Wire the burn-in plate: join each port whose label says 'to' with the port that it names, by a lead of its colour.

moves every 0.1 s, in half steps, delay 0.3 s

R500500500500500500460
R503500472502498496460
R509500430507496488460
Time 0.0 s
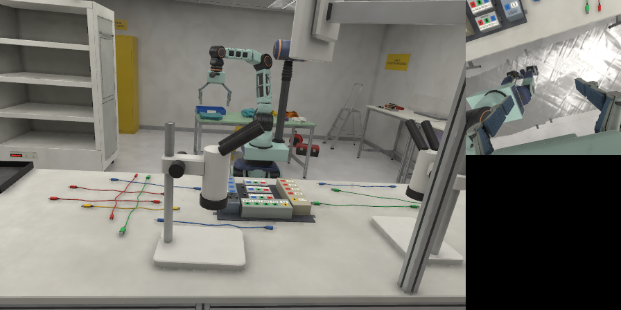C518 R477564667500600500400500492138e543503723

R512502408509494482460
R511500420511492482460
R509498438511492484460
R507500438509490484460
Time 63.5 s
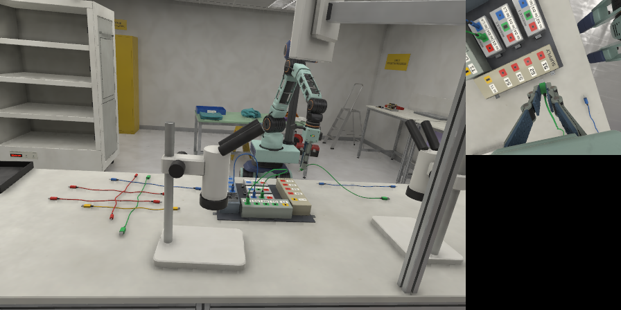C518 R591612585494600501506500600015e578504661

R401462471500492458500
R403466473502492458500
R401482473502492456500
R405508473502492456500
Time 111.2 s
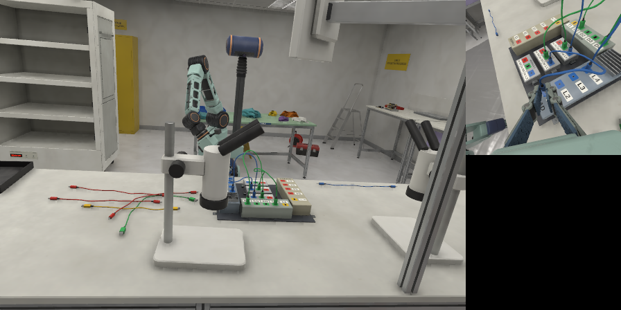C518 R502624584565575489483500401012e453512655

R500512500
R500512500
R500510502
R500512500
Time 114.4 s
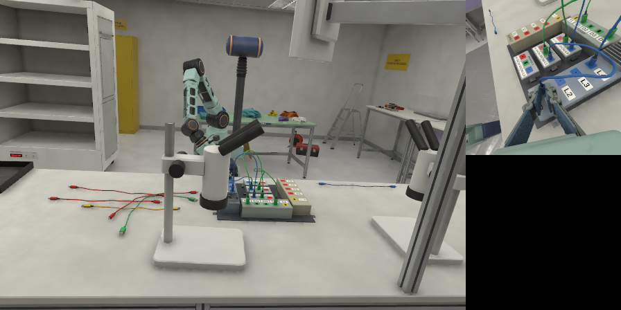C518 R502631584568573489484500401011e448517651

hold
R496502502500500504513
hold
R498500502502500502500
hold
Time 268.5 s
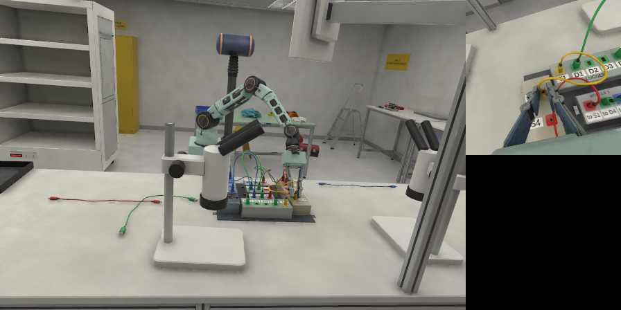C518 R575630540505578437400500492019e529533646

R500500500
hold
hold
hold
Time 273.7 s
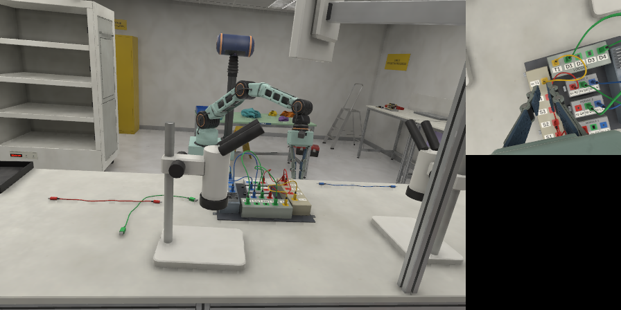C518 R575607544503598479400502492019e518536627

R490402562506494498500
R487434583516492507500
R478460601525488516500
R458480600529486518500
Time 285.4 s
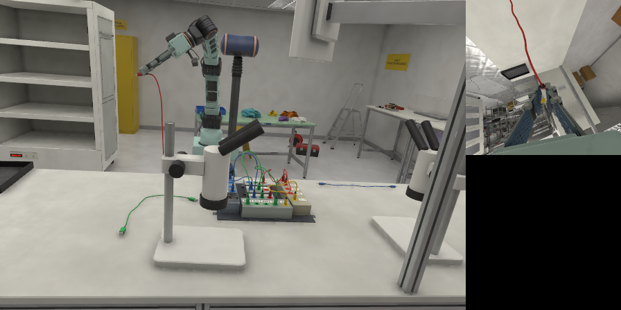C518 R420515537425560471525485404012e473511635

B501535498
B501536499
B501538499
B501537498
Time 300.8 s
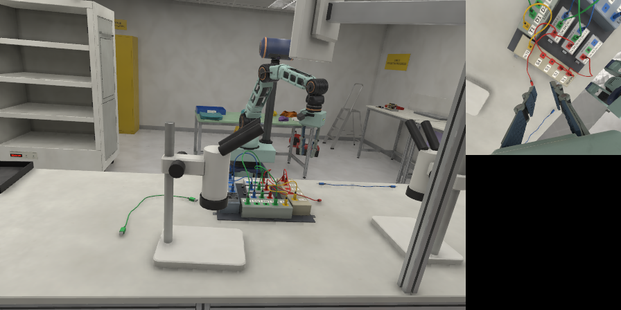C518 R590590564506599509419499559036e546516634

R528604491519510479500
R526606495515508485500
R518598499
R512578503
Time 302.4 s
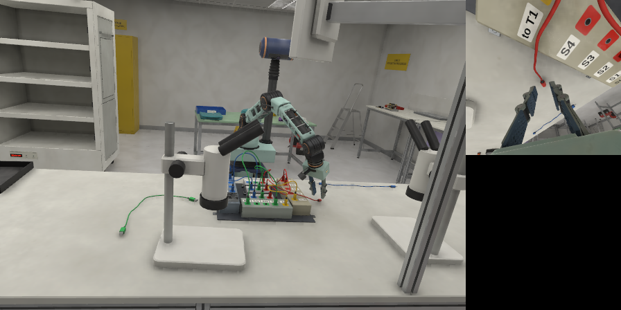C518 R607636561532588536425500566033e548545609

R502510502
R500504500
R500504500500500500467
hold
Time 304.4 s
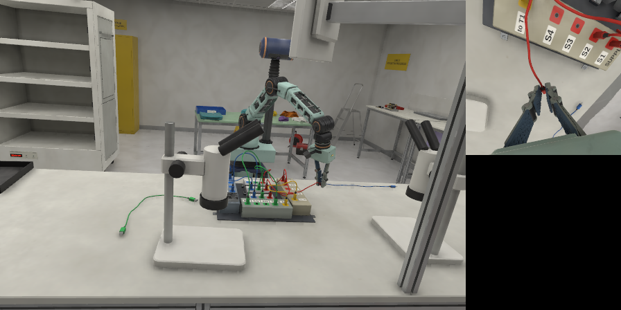C518 R609623563519597516435500576012e554529623

R463490478478530547500
R457506480480532549500
R459520486482532549500
R458530492486530549500
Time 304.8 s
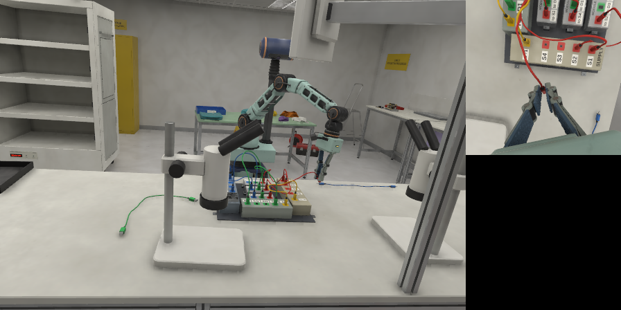C518 R603614559484598492458500591012e565524633

R452534496490528548500
R446532496492526542500
R440524493495518528500
R438516495499508512500
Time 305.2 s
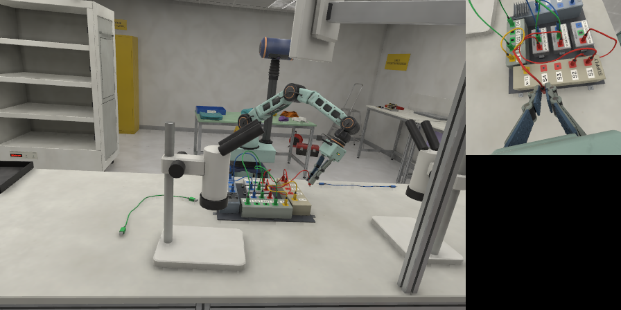C518 R593619556448585490481500598012e579536632

R442508496
R452504496500500500500
R474502497
R492500500
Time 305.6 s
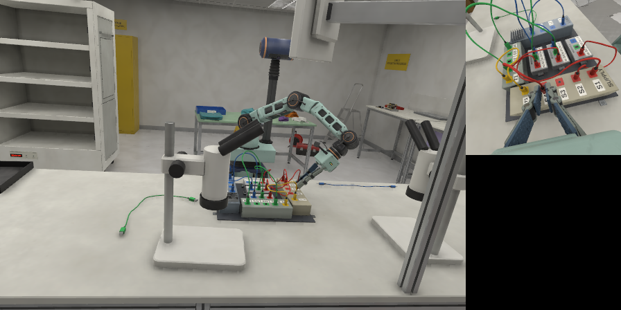C518 R581624555433574495492500600012e584545629

hold
hold
R502500500
R506502500
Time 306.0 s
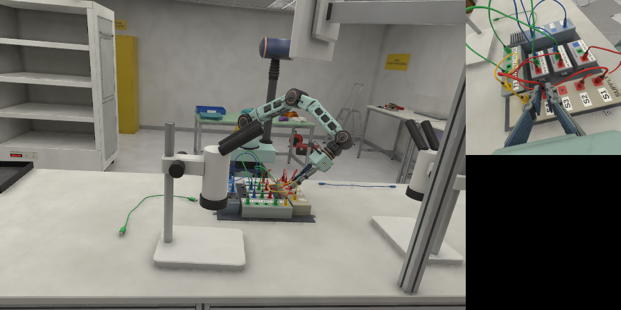C518 R576624554433574494492500600012e582542629

R510504500
R510506500
R508506500
R504508500
R498508500
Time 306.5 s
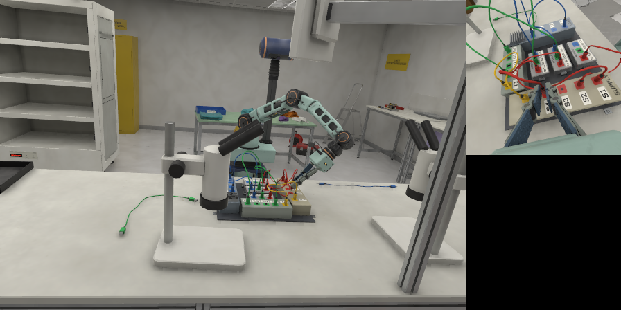C518 R577624554433574494492500600012e583543629

R494506500
R492502500
R492500500
R494502500
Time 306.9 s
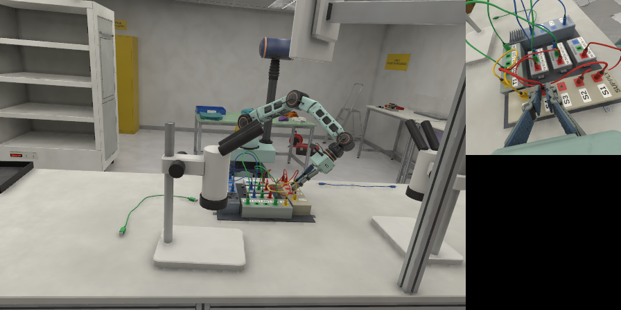C518 R578626554433574494492500600012e583544628

R496504500
R500506500
R500508500
R500510500
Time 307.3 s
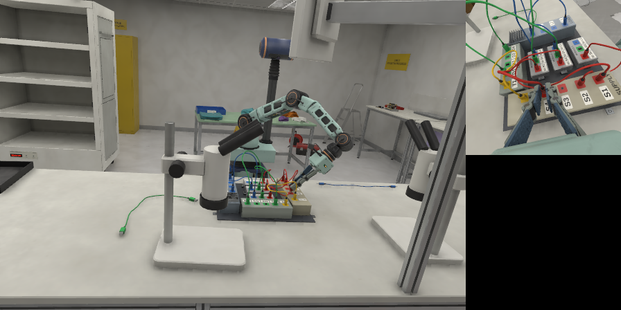C518 R576626554434574494492500600012e583543628

R500512500
R500512500
R502514500
R502516500
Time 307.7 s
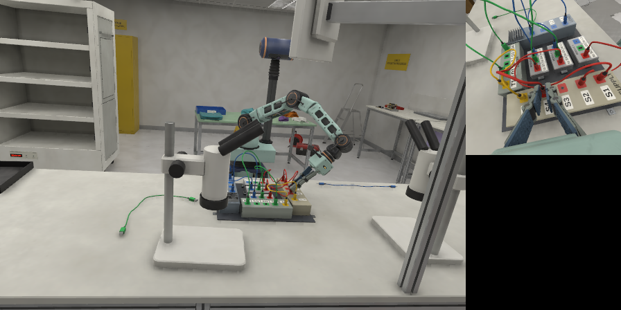C518 R576628554433574494492500600012e583544628

R502520500
R500520500
R500520500
R500524500
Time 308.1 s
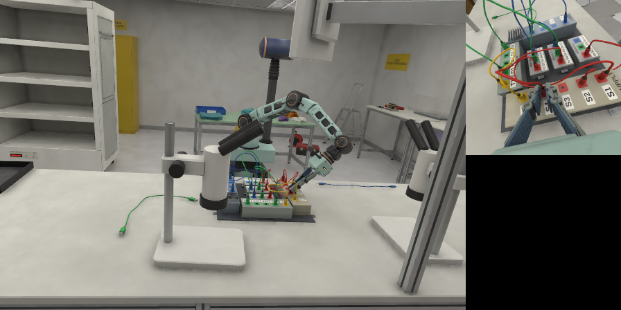C518 R576629554433574494492501600012e583545628

R500530500
R500534500
R500502496500500500500
R500502498502500498500
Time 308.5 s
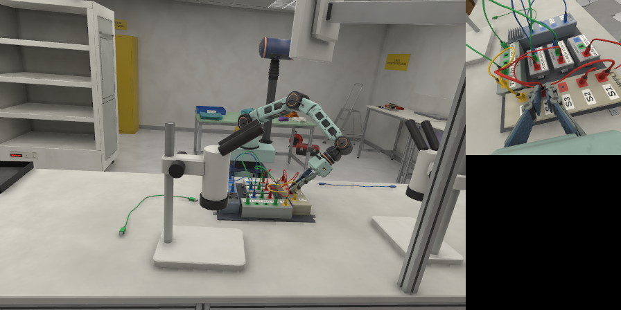C518 R576630554432573494492501600012e584546628

hold
hold
hold
hold
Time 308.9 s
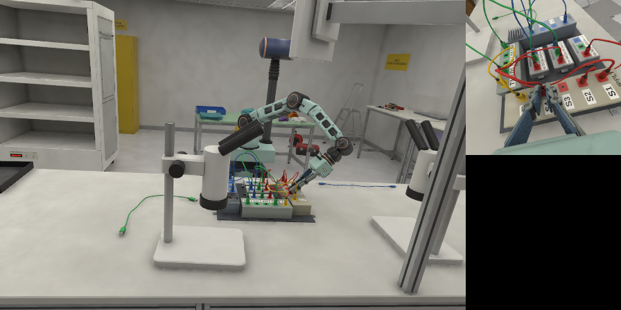C518 R576630554432573494492500600012e584546628

R500502500500498498512
hold
hold
hold
hold
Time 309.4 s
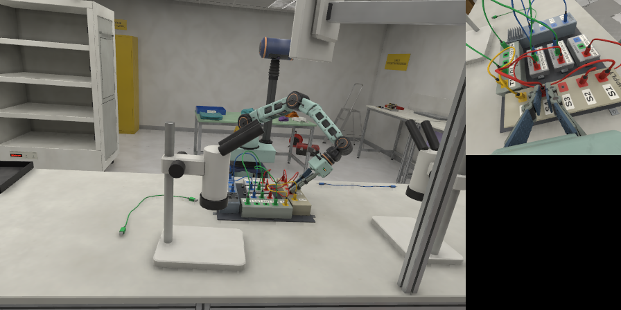C518 R576630554433574494491500600015e584545628

hold
R516468503501500488500
R530434503503500474500
R522420501504502458500
R508430498506502444500
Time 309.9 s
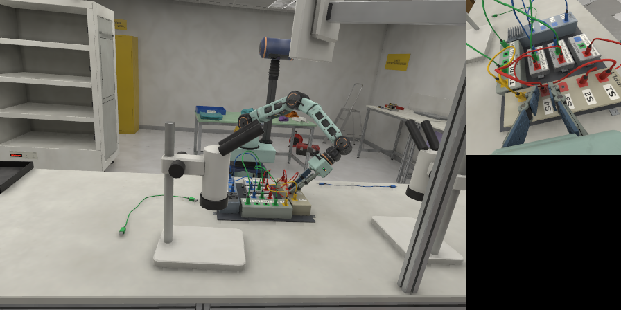C518 R576630554433574494491500600024e584545628

R496432498507500438500
R494428498507500438500
R494416494504498452500
R491404488503492466512
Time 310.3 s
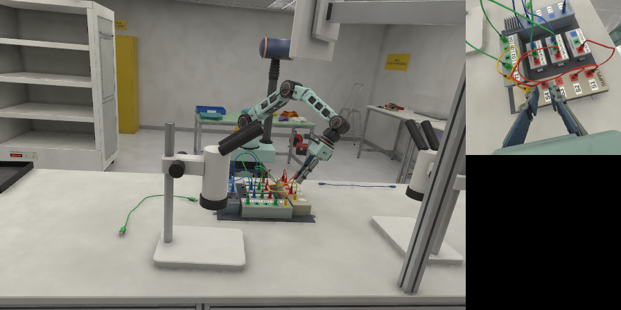C518 R581615554457590496492500600024e571530631

R485402473503482482500
R474410457502470494500
R458438444502460500500
R441462439500452502500
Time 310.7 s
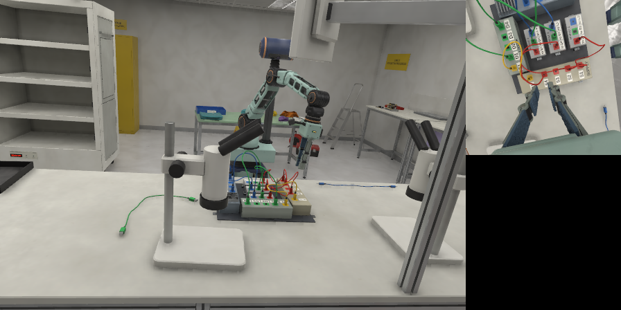C518 R579597553492600498488501599025e554518635

R424480451500448504500
R415488466498444508500
R413492478494444510500
R411494486489446512500
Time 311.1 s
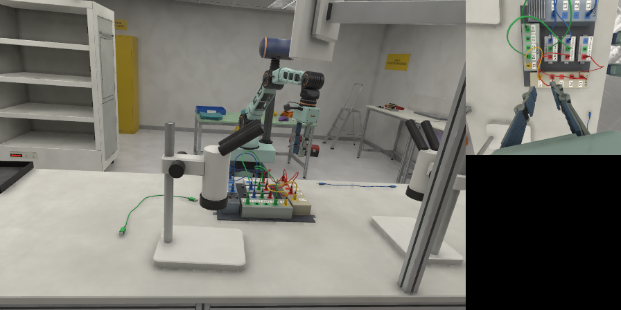C518 R570582543495600497461501592036e549522627

R408496492485446511500
R412498496483446511500
R410498498482446511500
R410498500480446509500
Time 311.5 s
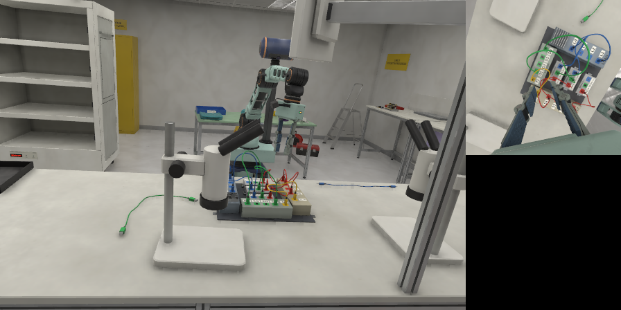C518 R551580537491599490427500568036e541519629

R408498500480446507500
R410500502480448505500
R410504502480448501500
R406506502478446499500
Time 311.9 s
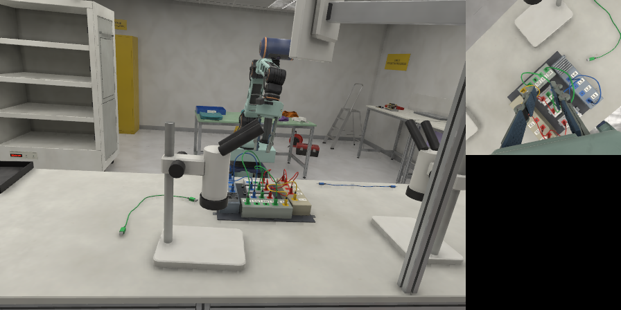C518 R532580536491596472406501533036e532509642

R406510504478446499500
R410516506478446497500
R410524508478446495500
R409530510480446493500
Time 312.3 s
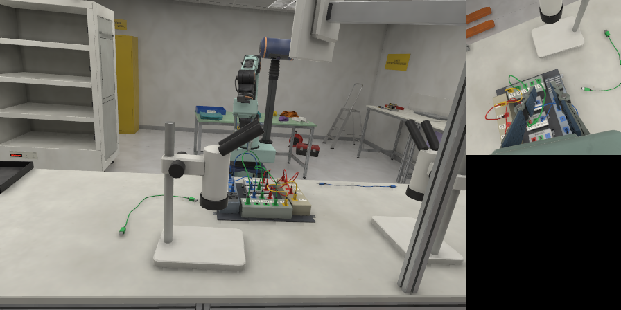C518 R513581537504590456400501494036e521505652

R413538516480444489500
R417544518481444487500
R427552521481446487500
R433562523483446485500
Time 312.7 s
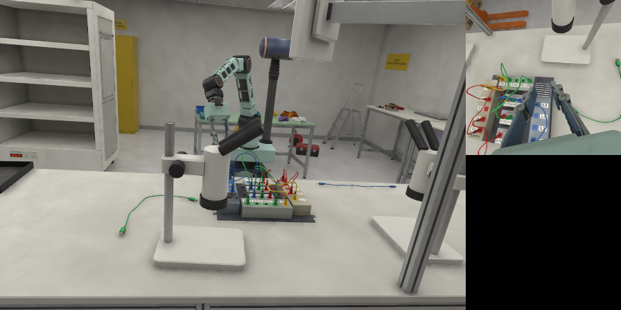C518 R494585539526582449410501455036e506508652

R437574527485450483500
R443582532487456483500
R447590534491464486500
R451592532494474490500
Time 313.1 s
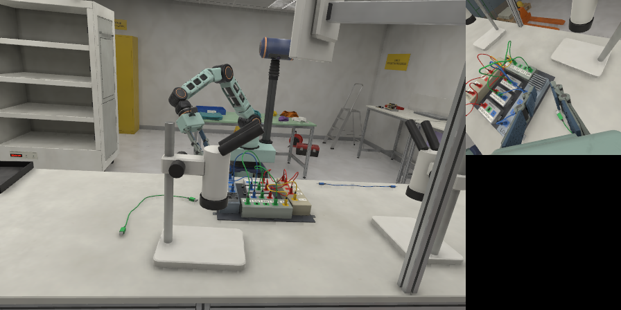C518 R477596543554571455436501423036e482523645

R467590525498484494500
R485578513
R498544506500498500500
R500514502
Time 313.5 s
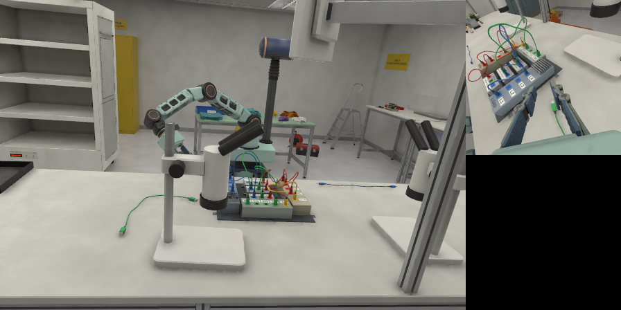C518 R465614549572561468460500408036e464548638

hold
hold
hold
hold
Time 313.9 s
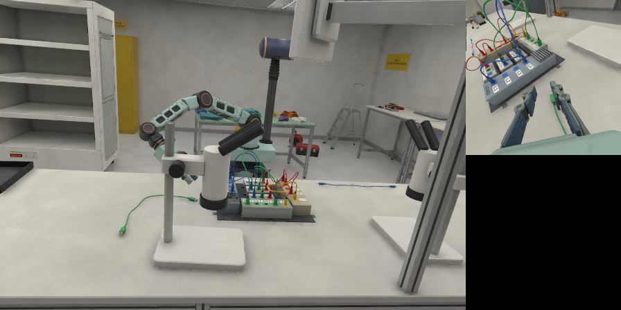C518 R462625551574560470463500407036e461555637

R498514496500502500500
R494530494500504500500
R492544492500504500500
R492548492500506500500
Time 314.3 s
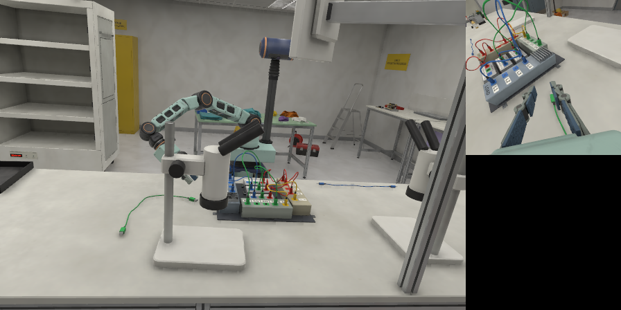C518 R462625551574560470463500407036e461555637

R496552492500506502500
R500552490500506502500
R504546492
R506536494
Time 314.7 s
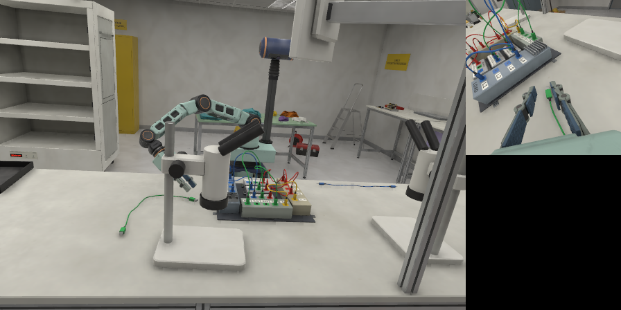C518 R461634549573560468459500409036e460560635

R504522496
R504510498
hold
R500500500
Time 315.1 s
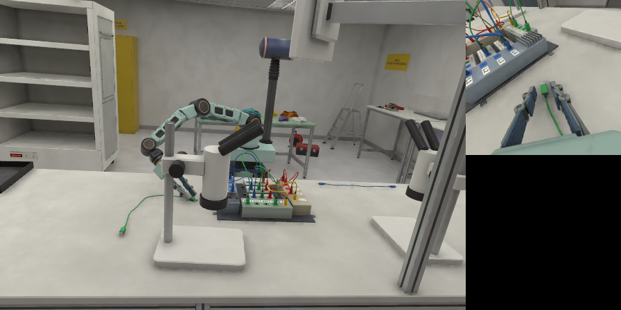C518 R462643548572560466457500410036e459565634

hold
R500500500500500500464
hold
hold
hold
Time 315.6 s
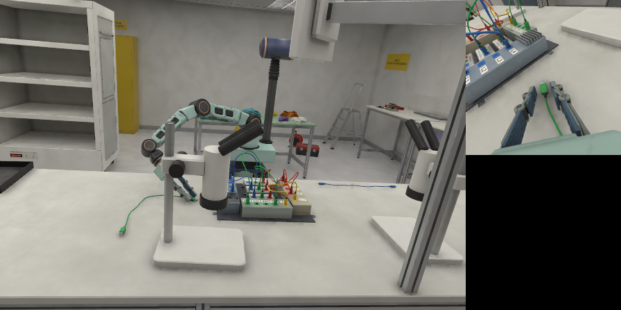C518 R462644547572560466457500410037e459565634

hold
hold
hold
hold
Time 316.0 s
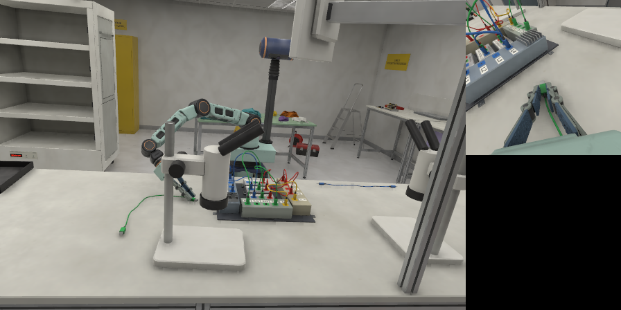C518 R462644547572560466457500410015e459565634

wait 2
R510460502
R524416507500500504500
R538392510503496512500
R546392510509490518500
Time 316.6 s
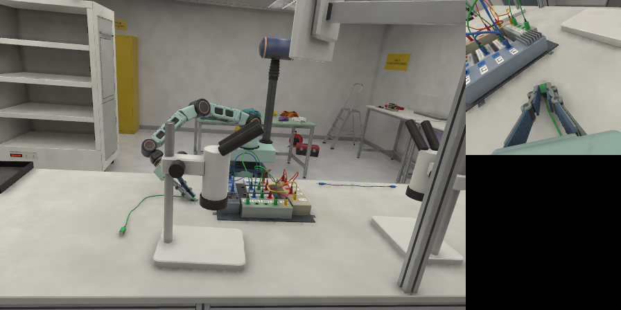C518 R462644547572560466457500410015e459565634

R548396508513486527500
R550400510515484533500
R554400510514484537500
R554404508514484539500
